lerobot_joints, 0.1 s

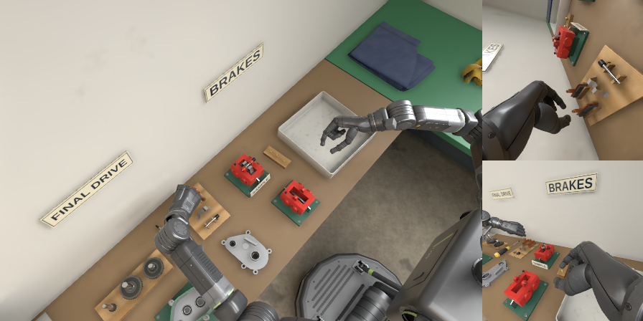R joints 49 64 -39 123 -107 44 -124, 474 -149 996, 6 70 -71, 98 9 18, 11, tips 15 28 124, 15 65 125, 6 44 75, -10 40 66, -22 39 60. L joints 69 33 -39 51 90 -62 -101, 715 273 908, 64 -1 -77, -6 100 -6, 5, tips 15 -32 124, 15 -62 125, 6 -43 74, -10 -40 66, -22 -39 59. Torso joints 246. Base. Camera 310 411 1904, 32 -33 -89, -73 -69 -1
{"right_j1.pos": 49.1, "right_j2.pos": 63.6, "right_j3.pos": -38.8, "right_j4.pos": 122.6, "right_j5.pos": -107.4, "right_j6.pos": 44.4, "right_j7.pos": -123.5, "right_grip.pos": 12, "right_thumb_x.pos": 15.2, "right_thumb_y.pos": 28.0, "right_thumb_z.pos": 124.5, "right_index_x.pos": 15.2, "right_index_y.pos": 65.1, "right_index_z.pos": 125.3, "right_middle_x.pos": 6.1, "right_middle_y.pos": 43.5, "right_middle_z.pos": 74.7, "right_ring_x.pos": -10.1, "right_ring_y.pos": 39.9, "right_ring_z.pos": 66.4, "right_little_x.pos": -21.6, "right_little_y.pos": 39.1, "right_little_z.pos": 60.0, "left_j1.pos": 69.1, "left_j2.pos": 32.6, "left_j3.pos": -39.4, "left_j4.pos": 51.1, "left_j5.pos": 89.7, "left_j6.pos": -62.1, "left_j7.pos": -101.0, "left_grip.pos": 6, "left_thumb_x.pos": 15.0, "left_thumb_y.pos": -32.1, "left_thumb_z.pos": 124.0, "left_index_x.pos": 15.4, "left_index_y.pos": -61.6, "left_index_z.pos": 124.7, "left_middle_x.pos": 6.1, "left_middle_y.pos": -43.4, "left_middle_z.pos": 74.2, "left_ring_x.pos": -9.9, "left_ring_y.pos": -40.4, "left_ring_z.pos": 65.9, "left_little_x.pos": -21.6, "left_little_y.pos": -38.9, "left_little_z.pos": 59.3, "t1.pos": 245.8, "forward.pos": 0.0, "left.pos": 0.0, "turn_left.pos": 0.0}

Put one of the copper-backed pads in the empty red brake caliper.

{"right_j1.pos": 49.1, "right_j2.pos": 63.6, "right_j3.pos": -38.8, "right_j4.pos": 122.7, "right_j5.pos": -107.4, "right_j6.pos": 44.4, "right_j7.pos": -123.5, "right_grip.pos": 12, "right_thumb_x.pos": 15.3, "right_thumb_y.pos": 28.0, "right_thumb_z.pos": 124.5, "right_index_x.pos": 14.6, "right_index_y.pos": 65.5, "right_index_z.pos": 125.4, "right_middle_x.pos": 6.0, "right_middle_y.pos": 43.4, "right_middle_z.pos": 74.8, "right_ring_x.pos": -10.1, "right_ring_y.pos": 39.9, "right_ring_z.pos": 66.6, "right_little_x.pos": -20.8, "right_little_y.pos": 39.4, "right_little_z.pos": 59.4, "left_j1.pos": 68.1, "left_j2.pos": 31.9, "left_j3.pos": -39.0, "left_j4.pos": 49.7, "left_j5.pos": 89.9, "left_j6.pos": -61.2, "left_j7.pos": -102.9, "left_grip.pos": 2, "left_thumb_x.pos": 15.5, "left_thumb_y.pos": -35.8, "left_thumb_z.pos": 123.1, "left_index_x.pos": 15.9, "left_index_y.pos": -58.9, "left_index_z.pos": 123.8, "left_middle_x.pos": 6.1, "left_middle_y.pos": -43.5, "left_middle_z.pos": 72.4, "left_ring_x.pos": -9.9, "left_ring_y.pos": -40.4, "left_ring_z.pos": 64.0, "left_little_x.pos": -21.0, "left_little_y.pos": -39.4, "left_little_z.pos": 58.2, "t1.pos": 245.8, "forward.pos": 0.1, "left.pos": 0.1, "turn_left.pos": 0.0}
